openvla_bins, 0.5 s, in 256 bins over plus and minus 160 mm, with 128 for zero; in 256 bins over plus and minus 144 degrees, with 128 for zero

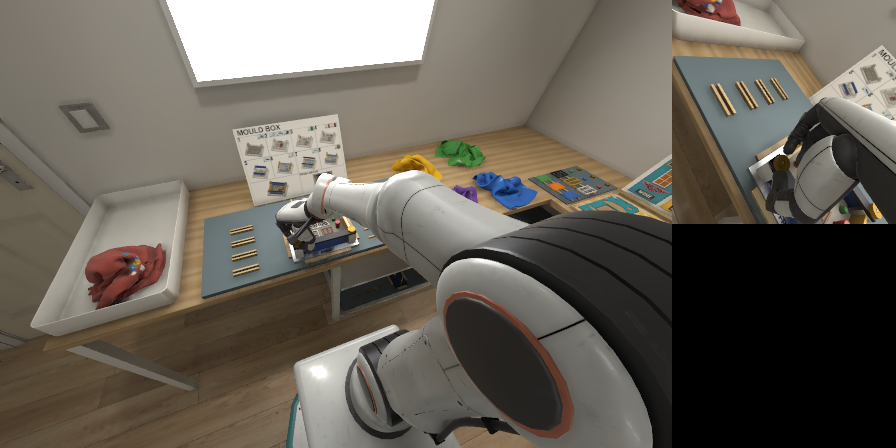R -120 63 739, 1 68 74, -76 -48 45, 15, tips 25 41 155, 25 92 157, 9 62 105, -14 57 94, -30 56 84. Base. Camera 669, 0 -68 -73

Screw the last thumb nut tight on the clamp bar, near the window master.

126 128 128 128 113 112 27 128 128 128 128 128 128 128 128 128 128 128 128 128 128 128 128 128 128
